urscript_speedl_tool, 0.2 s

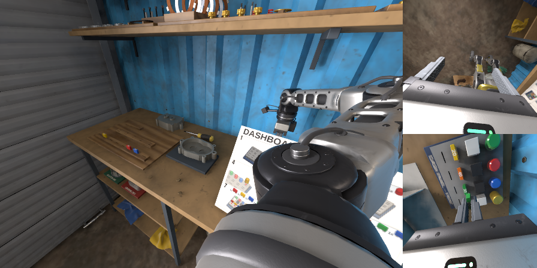R 335 384 538, 0 100 0, 54 0 84, 8. L -413 152 -186, 0 100 0, 53 0 85, 110. Base. Head -58 32. Camera 506, 0 53 85, 100 0 0

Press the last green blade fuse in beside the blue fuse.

speedl(in_tool([-0.107, -0.128, 0.055, 0.00, 0.00, 0.00]), a=5) # right
rq_move(255) # right
speedl(in_tool([0.000, 0.000, 0.000, 0.00, 0.00, 0.00]), a=5) # left
rq_move(0) # left
set_base([-0.002, 0.000, 0.00])
set_head([0.00, 0.00])
